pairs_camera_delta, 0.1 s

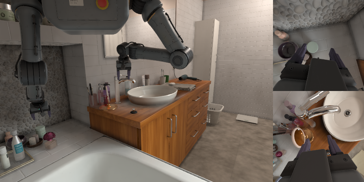R -90 -95 1082, -6 79 61, 98 -8 20, 60. L -639 169 1047, -26 69 67, 87 -14 48, 80. Base. Camera 544, -3 -97 -23

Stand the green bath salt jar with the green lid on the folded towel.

L: position x=-4 y=+13 z=+2 rotation rx=+0.1 ry=+0.1 rz=+0.0
